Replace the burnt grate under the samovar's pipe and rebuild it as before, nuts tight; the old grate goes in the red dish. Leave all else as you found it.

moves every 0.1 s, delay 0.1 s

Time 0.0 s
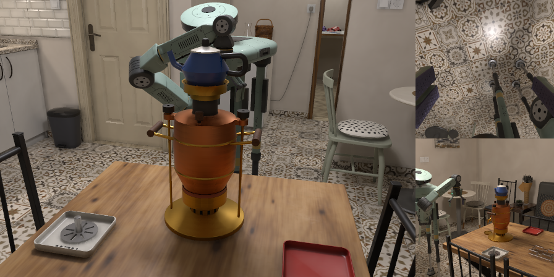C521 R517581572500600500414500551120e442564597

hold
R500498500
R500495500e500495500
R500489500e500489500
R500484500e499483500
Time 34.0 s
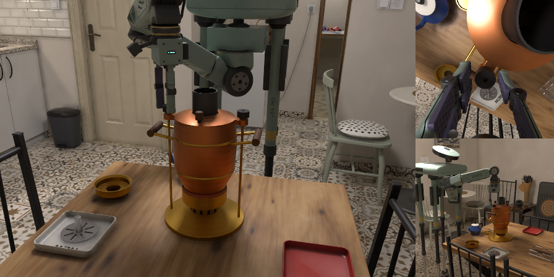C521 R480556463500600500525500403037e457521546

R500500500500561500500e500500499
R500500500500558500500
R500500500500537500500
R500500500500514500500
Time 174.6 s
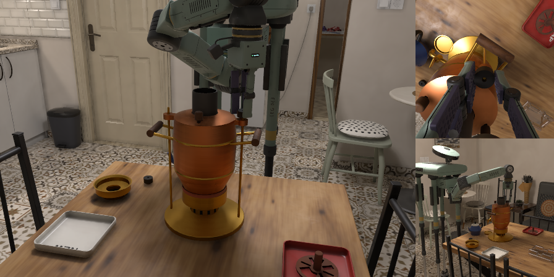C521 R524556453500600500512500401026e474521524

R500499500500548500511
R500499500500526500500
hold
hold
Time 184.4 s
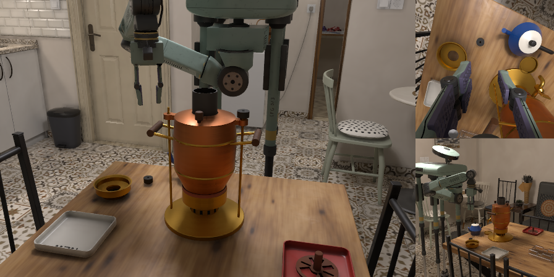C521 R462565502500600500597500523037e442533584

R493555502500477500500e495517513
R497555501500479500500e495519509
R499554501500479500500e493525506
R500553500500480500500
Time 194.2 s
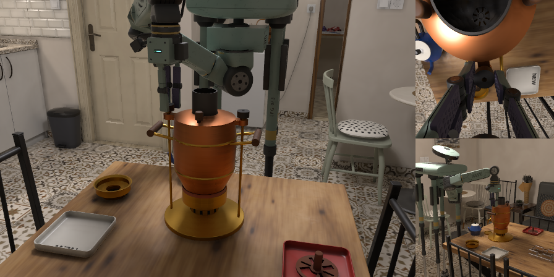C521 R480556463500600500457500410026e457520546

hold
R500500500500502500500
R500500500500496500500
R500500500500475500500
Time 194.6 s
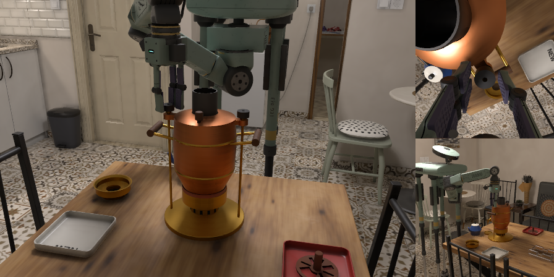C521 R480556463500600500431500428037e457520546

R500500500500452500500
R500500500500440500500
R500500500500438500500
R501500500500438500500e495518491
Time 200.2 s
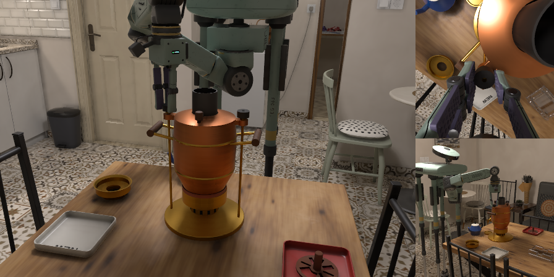C521 R480556463499600500534500406026e457521546

R500500501500562499500e499502500
R500500501500562500500
R501500501500557500511
R501500501500537500500
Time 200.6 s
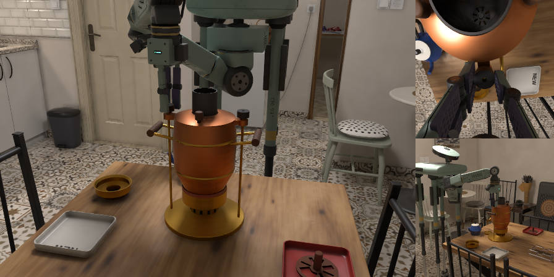C521 R480556463500600500449500414026e458519547

hold
R500500500
R500500500500496500500
R500500500500475500500e494511495
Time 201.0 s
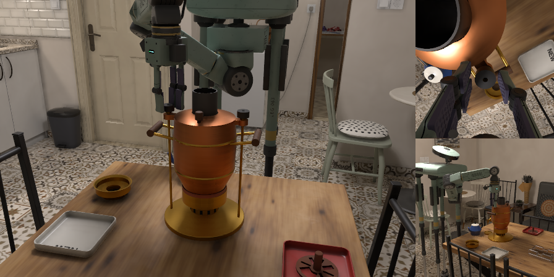C521 R480556463500600500431500428037e458518548

R500500500500452500500
R500501499500440500500
R500501500500439500500
R500500500500438500500
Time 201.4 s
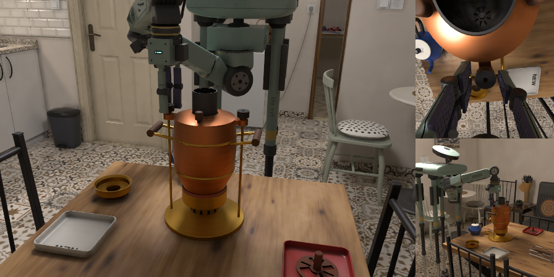C521 R480556463500600500480500402037e456523546

R500500500500439500500
R500500500500438500500
R500500500500438500500
R500500500500439500500e500503498
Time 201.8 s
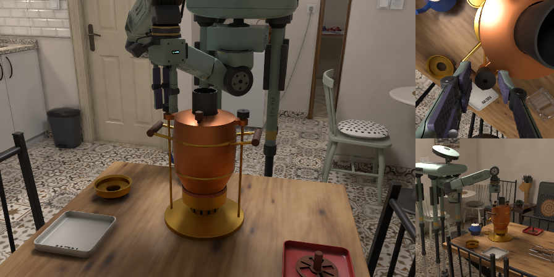C521 R480556463500600500572500431037e454530542

R500500500500438500500
R500500500500438501500e501496501
R500500500500437500500
R500500500500438500500e501497502
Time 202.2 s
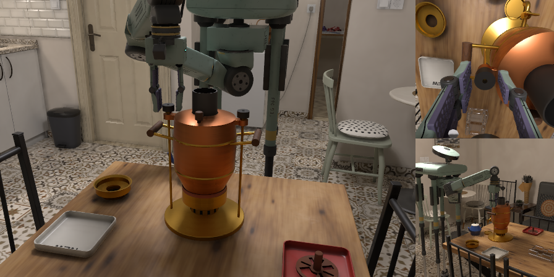C521 R480556463500600500600500502037e454531542

R500501500500438500500e500499501
R500500500500439500500
R500500500500438500500e500500500
R500500500500438500500
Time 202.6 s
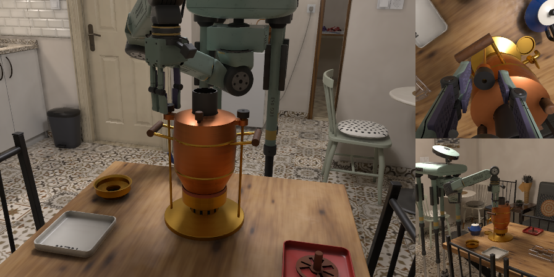C521 R480556463500600500551500586037e454531542

R500499501500439500500e501496502
R500500500500439500500
R500500500500439500500e501496501
R500501500500439500500e500498501
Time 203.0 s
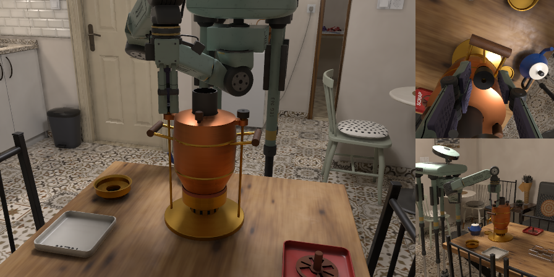C521 R480556463500600500466500594037e454531542

R500499500500437500500
R500500500500438500500e500500500
R500501499500442500500
R500500500500462500500
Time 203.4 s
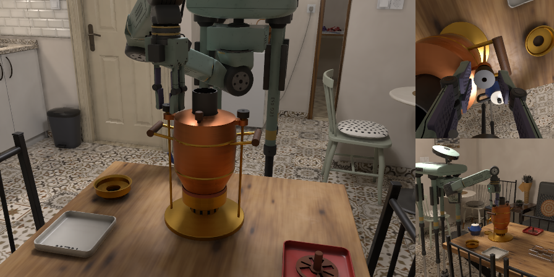C521 R480556463500600500405500533037e454531542

R500500500
hold
hold
R500500500500500500481
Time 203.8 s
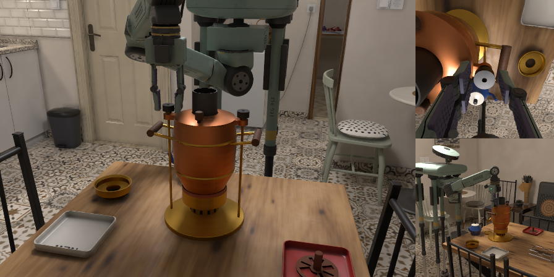C521 R480556463500600500401500510037e454532541

hold
hold
hold
hold
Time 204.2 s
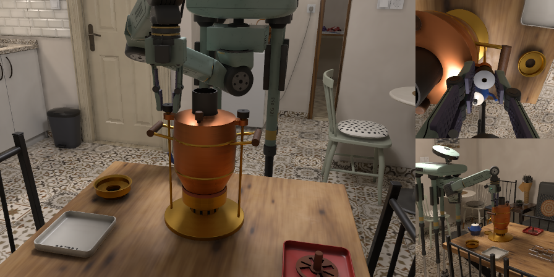C521 R480556463500600500401500510027e454532541

hold
R500500500500504500500
R500500500500525500500e502491505
R500500500500548500500
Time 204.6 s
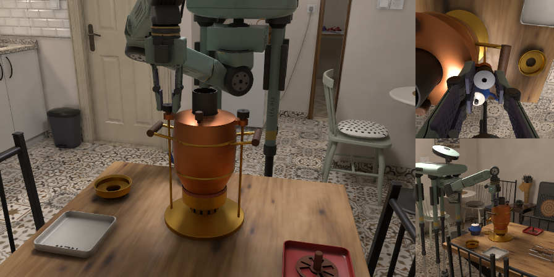C521 R480556463500600500403500525026e454530542

R500500500500559500500
R500500500500562500500
R500500500500562500500
R500500500500562500500
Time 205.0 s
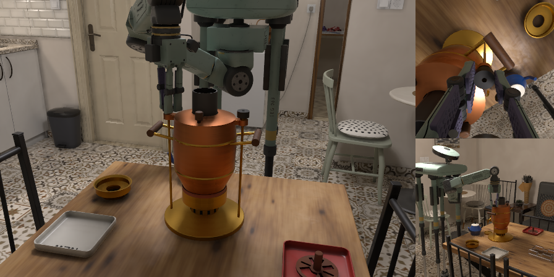C521 R481556463500600500455500590026e456524545

R499500500500563500500e504490504
R499500500500561500500e502494502
R499500500500562500500e500500498
R499500500500562500500
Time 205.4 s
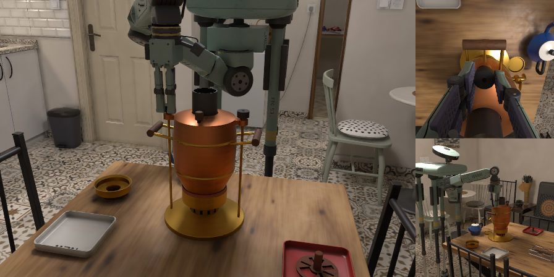C521 R481556463500600500543500590026e457521546

R499500501500561500500e499502499
R499499501501562500500
R499499501501562500500e500502499
R499499501500563500500e499502499
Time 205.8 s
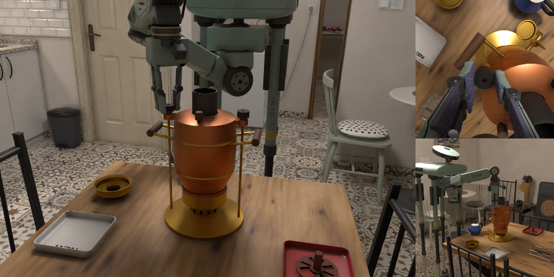C521 R481556463500600500594500534026e457521546

R499499501500561500500e498503499
R499499501500561500500e500499501
R499499502500562500500e500500501
R500499502500562499500e500499501
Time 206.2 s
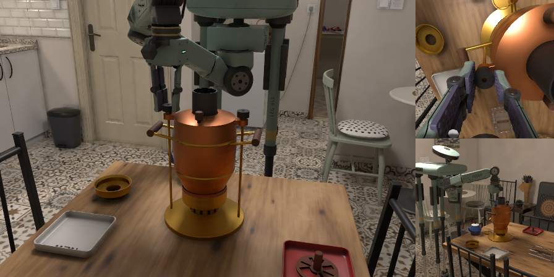C521 R480556463500600500579500439026e457521546

R500499502500562499500e500499500
R500499502500563500500e499502500
R500499502500562500500e499501500
R500499501500562500500e499501500
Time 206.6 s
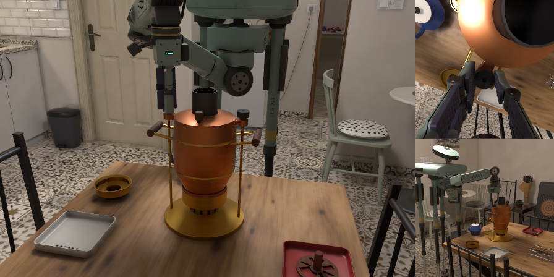C521 R480556463500600500512500401026e457522546

R500499501500561500500e501498501
R500499501500558500511
R500499501500536500500
R500499501500514500500
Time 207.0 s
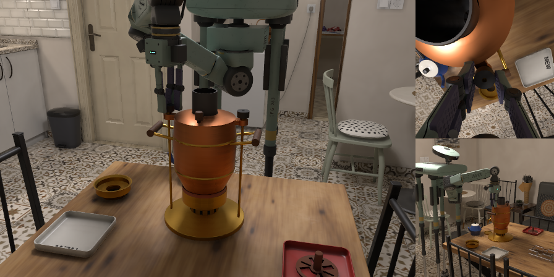C521 R480556463499600500432500427033e458519547

hold
R500501499500496500500
R501500500500475500500
R501500500500452500500
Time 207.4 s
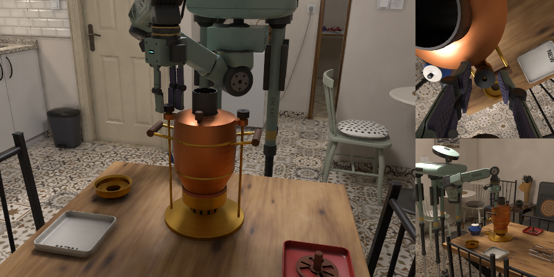C521 R480556463500600500435500424037e458519547

R500500500500440499500
R499500500500438500500e493520491
R500500500500439500500
R501500500500439500500
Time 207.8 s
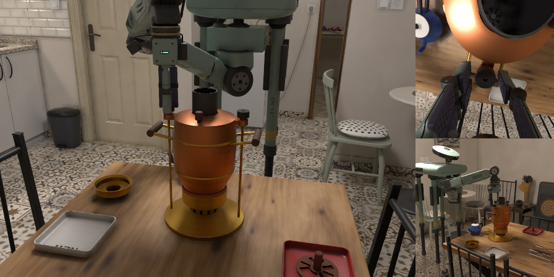C521 R480556463500600500524500403037e455528543

R500500500500437500500
R500500500500439500500e499503498
R500500500500439500500
R500500500500438500500e500498501
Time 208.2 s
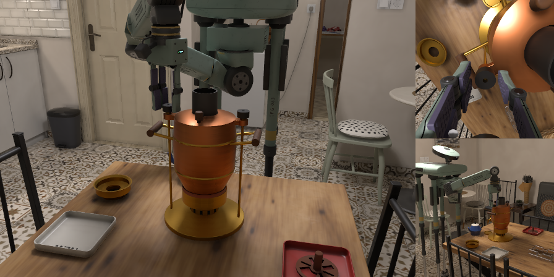C521 R480556463500600500591500458037e454530542

R500501500500437500500e500499501
R500499500500438500500e500500502
R500499500500438500500e500500502
R500500500500439500500
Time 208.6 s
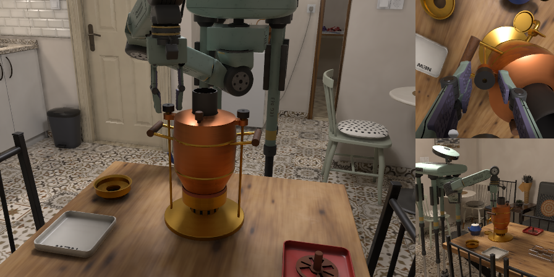C521 R480556463500600500589500546037e454530542

R500500500500439500500e500499501
R500500500500439500500e500499501
R500499500500439500500e500499502
R500500500500438500500e500499501
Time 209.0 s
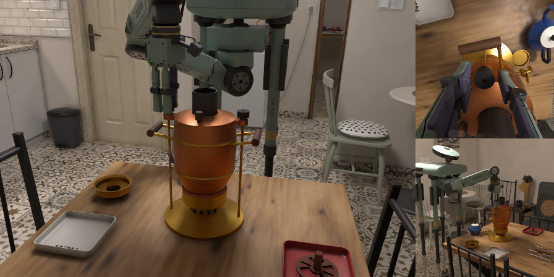C521 R480556463500600500521500598037e454530542

R500500500500438500500
R500500500500438500500e500499502
R500501500500438500500
R500499500500438500500e501498501
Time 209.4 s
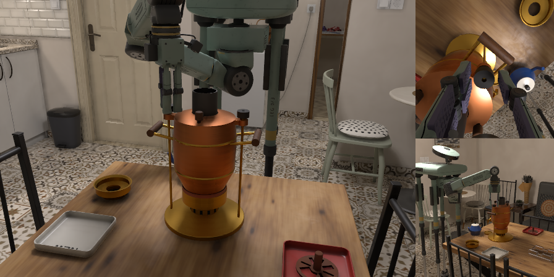C521 R480556463500600500436500577037e454531542

R500500500500438500500e500499500
R500500500500442500500
R500500500500464500500
R500500499500486500500
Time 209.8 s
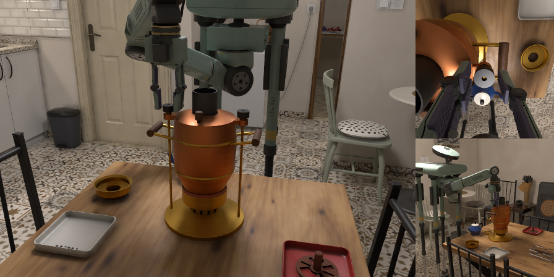C521 R480556463500600500401500512037e454532541

R500500500
hold
R500500500500500500481
hold
hold
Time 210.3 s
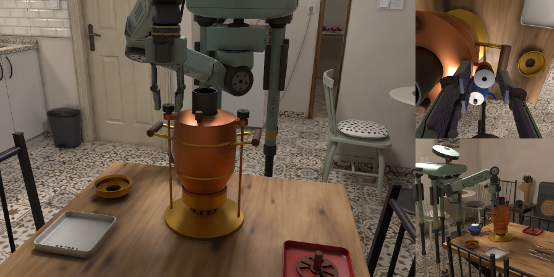C521 R480556463500600500401500510034e454532541

hold
hold
hold
R500500500500504500500
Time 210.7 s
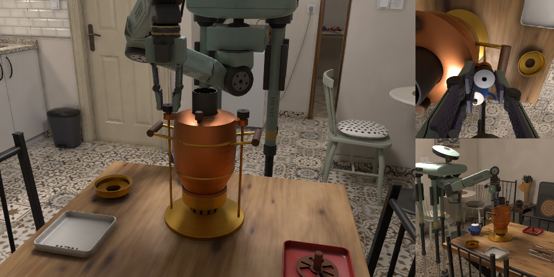C521 R480556463500600500401500510026e454532541

R500500500500525500500
R500500500500548500500
R500500500500559500500
R500500500500562500500e505483509
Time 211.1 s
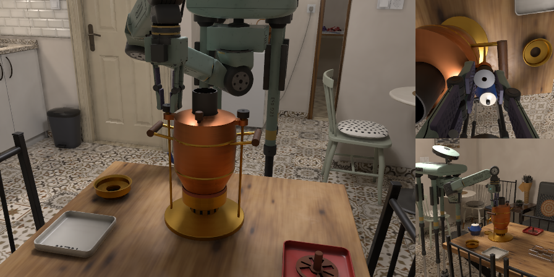C521 R480556463500600500410500543026e454530542

R500500500500562500500
R499500500500562500500
R499500500500561500500
R499500500500562500500e502493503
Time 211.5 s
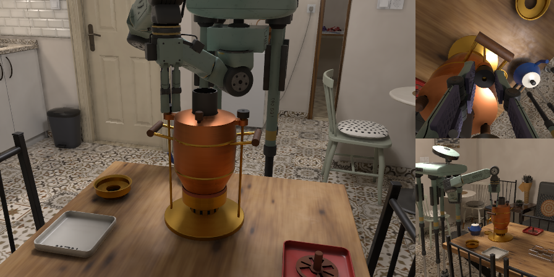C521 R481556463500600500477500597026e456523545

R499500500500562500500e500499500
R499500500500562500500e499501499
R499500501500562500500e500500500
R499500501500561500500e500500500
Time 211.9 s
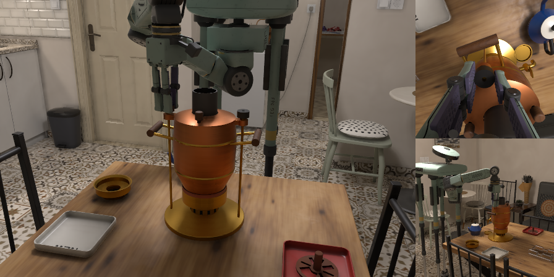C521 R481556463500600500570500571026e457521546

R499500501500562500500e500500500
R499500501501561500500e500499500
R499500501501562500500e499502499
R499500502500562500500e500500501
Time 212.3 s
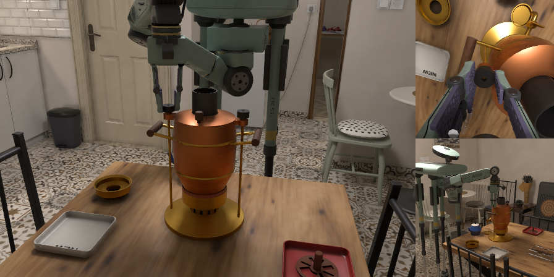C521 R481556463500600500599500490026e457521546

R499500502500562500500e499502500
R500500502500562499500e500499501
R500500502500562499500e499501500
R500500502500561499500e501497501
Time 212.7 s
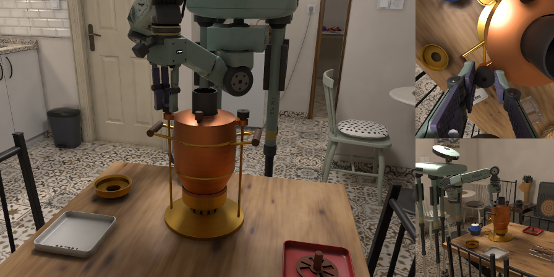C521 R480556463500600500553500415026e457521546

R500499502500561499500e499501500
R500499501500561499500e500499501
R500499501500562500500e499501500
R501499501500557500511e500499500
